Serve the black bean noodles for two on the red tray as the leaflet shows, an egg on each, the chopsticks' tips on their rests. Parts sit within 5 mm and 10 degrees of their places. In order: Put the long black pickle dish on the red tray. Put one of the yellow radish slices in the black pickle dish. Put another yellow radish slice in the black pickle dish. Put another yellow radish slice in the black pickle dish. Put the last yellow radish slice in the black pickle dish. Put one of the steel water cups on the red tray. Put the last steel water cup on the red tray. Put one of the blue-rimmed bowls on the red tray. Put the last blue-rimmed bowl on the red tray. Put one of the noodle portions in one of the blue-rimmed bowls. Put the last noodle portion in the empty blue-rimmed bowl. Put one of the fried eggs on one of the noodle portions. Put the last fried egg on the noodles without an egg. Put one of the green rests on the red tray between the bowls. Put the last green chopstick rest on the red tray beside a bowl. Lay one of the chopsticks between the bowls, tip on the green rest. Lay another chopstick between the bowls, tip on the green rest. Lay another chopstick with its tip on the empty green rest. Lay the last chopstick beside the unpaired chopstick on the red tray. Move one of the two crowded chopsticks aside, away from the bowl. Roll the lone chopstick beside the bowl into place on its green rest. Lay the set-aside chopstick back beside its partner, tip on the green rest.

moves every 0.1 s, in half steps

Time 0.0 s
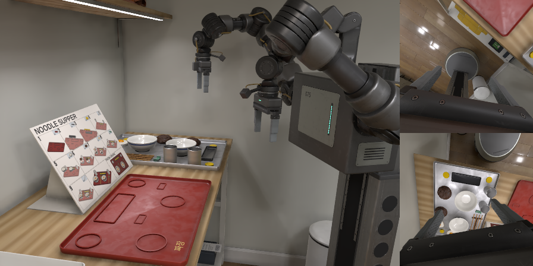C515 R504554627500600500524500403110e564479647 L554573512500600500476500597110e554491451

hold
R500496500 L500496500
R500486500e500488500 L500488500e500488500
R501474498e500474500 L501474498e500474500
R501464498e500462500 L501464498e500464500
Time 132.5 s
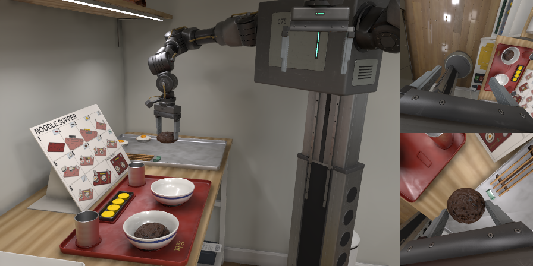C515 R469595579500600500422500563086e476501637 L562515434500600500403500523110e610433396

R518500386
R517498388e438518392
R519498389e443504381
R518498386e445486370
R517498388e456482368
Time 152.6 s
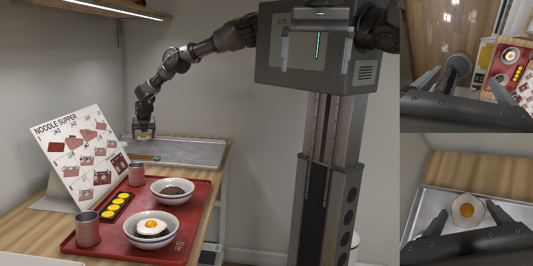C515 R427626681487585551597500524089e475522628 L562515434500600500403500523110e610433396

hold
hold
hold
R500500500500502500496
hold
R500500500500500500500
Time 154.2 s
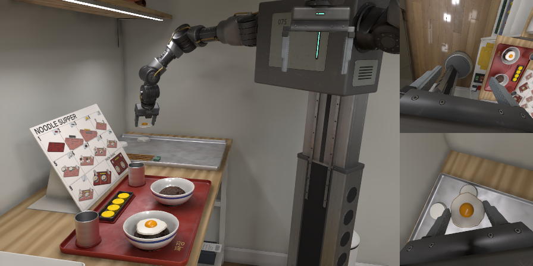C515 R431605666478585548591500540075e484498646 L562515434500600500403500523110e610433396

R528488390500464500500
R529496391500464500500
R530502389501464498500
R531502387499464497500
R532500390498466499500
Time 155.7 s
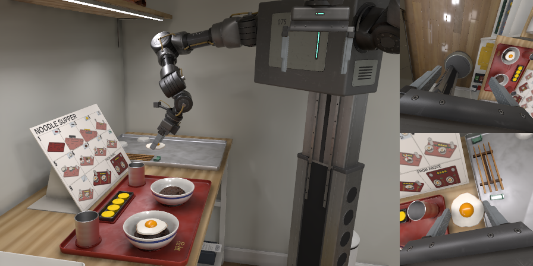C515 R457603577448585508516500599075e464507616 L562515434500600500403500523110e610433396

R534500387500466500500
R533500388500466500500e470520372
R536500388500464500500e475504361
R536500388500464500500
R536500388500464500500
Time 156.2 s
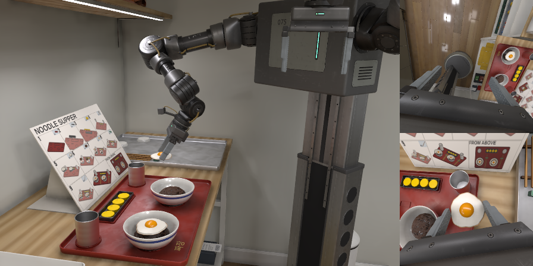C515 R467604543449585489479500598075e457512582 L562515434500600500403500523110e610433396

R537500390500466500500
R538502389500464500500
R538506389500464500500
R535512392500466500500
R532524404498468499500
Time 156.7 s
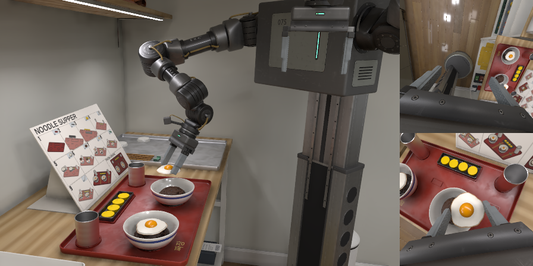C515 R476606514454585474449499586075e459517561 L562515434500600500403500523110e610433396

R528534423498474499500
R517536451498484499500
R510534478498492499500e506516502
R503520495
hold
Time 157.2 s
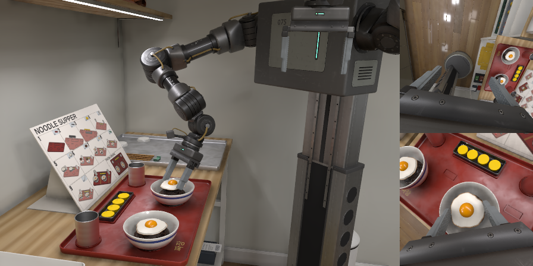C515 R480614504458585469441500580075e462522560 L562515434500600500403500523110e610433396

hold
R499500502
hold
R499502502
R502508501
R502514501
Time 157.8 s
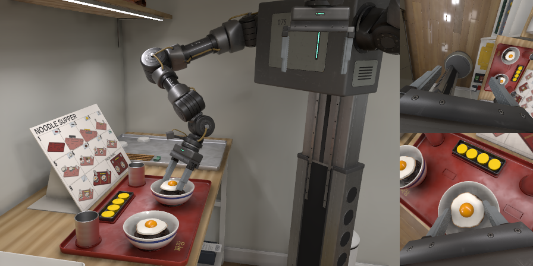C515 R480615505458585469441500581075e462523560 L562515434500600500403500523110e610433396

R502514501
R500512500500500500510
R500508500500500500507
hold
hold
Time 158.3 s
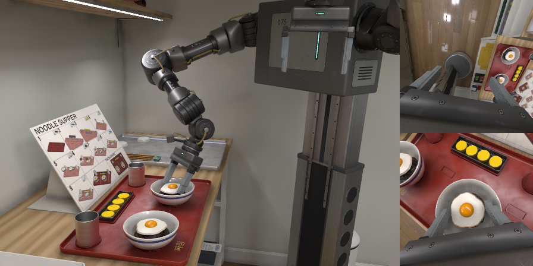C515 R480617505458585469441500581082e462524561 L562515434500600500403500523110e610433396

hold
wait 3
R499484502
R497466508500502500474
R490458534503508495500
R483462565505516492500
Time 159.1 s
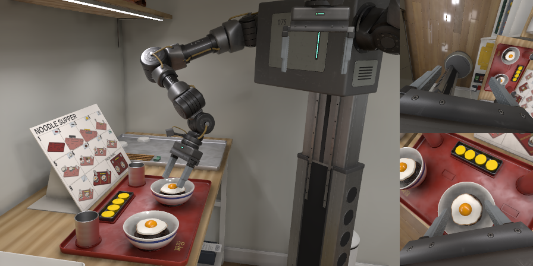C515 R479613506458585469442500581082e461521563 L562515434500600500403500523110e610433396

R475472591508524488500
R472484608509528487500e484464573
R469494616510530485500
R470498614508530484500
R473502613506528483500
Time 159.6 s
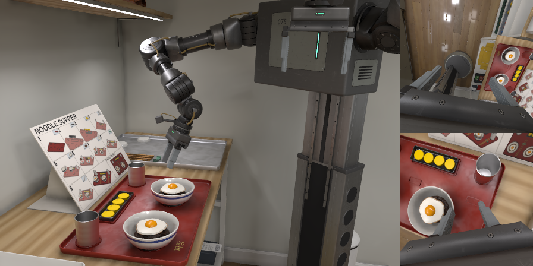C515 R472607535465592486464500593056e457513585 L562515434500600500403500523110e610433396

R472502615506528483500
R474502612506528483500
R473500613505530482500
R474500612502530482500e538466612
R474500612502528482500e543468603
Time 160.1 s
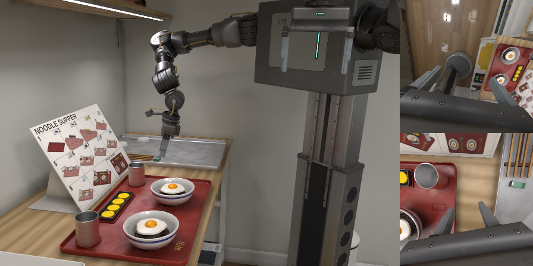C515 R465608565478598498491500600056e464505617 L562515434500600500403500523110e610433396

R472502610502528482500e545470590
R473504609499528483500
R474514604499528483500
R475524603499528483500
R479540586497524486500
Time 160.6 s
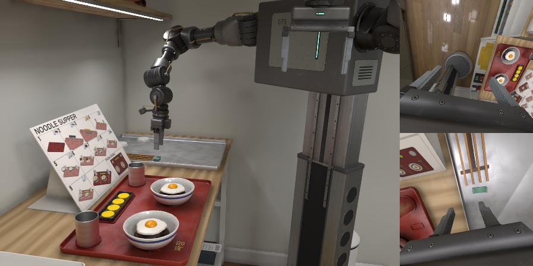C515 R457611594495600501517500599056e476500637 L562515434500600500403500523110e610433396

R484552566496518491500
R490550539499510494500
R495538516
R500522504
hold
